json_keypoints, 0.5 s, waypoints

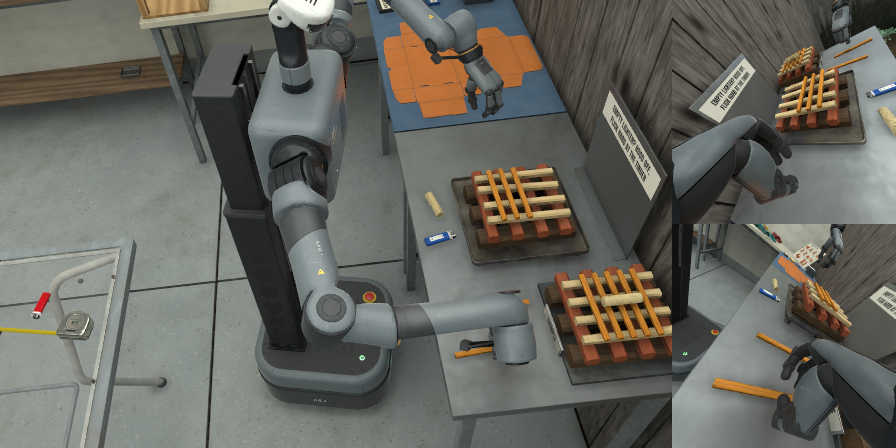R 505 -355 865, 0 0 -100, 7 100 0, 9, tips 17 29 107, 26 65 109, 6 44 75, -13 40 66. L 463 265 1004, 1 0 -100, -77 63 -1, 25, tips 17 -26 124, 25 -67 125, 6 -68 124, -13 -40 67. Base. Camera 350 -1026 2100, -16 61 -77, 99 14 -9
{"right": {"points": [504.9, -354.2, 984.9, 503.6, -369.2, 864.9, 505.7, -339.9, 864.8], "thumb": [17.1, 28.5, 107.0], "index": [25.6, 64.9, 108.6], "middle": [5.6, 43.9, 75.1], "ring": [-13.1, 40.1, 66.4]}, "left": {"points": [462.0, 265.4, 1124.2, 446.1, 279.4, 1004.0, 480.6, 251.1, 1004.4], "thumb": [16.7, -26.2, 123.6], "index": [25.3, -67.1, 124.7], "middle": [5.6, -67.6, 124.3], "ring": [-13.1, -40.0, 66.5]}, "base": [0.0, 0.0, 0.000]}

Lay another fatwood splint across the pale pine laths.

{"right": {"points": [504.6, -356.3, 968.4, 503.0, -371.5, 848.5, 504.6, -342.2, 848.3], "thumb": [17.2, 28.6, 107.0], "index": [25.4, 65.0, 108.5], "middle": [5.6, 43.3, 74.8], "ring": [-13.2, 40.6, 65.9]}, "left": {"points": [461.9, 266.1, 1124.1, 445.8, 280.1, 1003.9, 480.6, 251.7, 1004.3], "thumb": [16.8, -26.0, 123.6], "index": [25.1, -67.2, 124.7], "middle": [5.6, -67.0, 124.2], "ring": [-13.3, -40.0, 65.8]}}
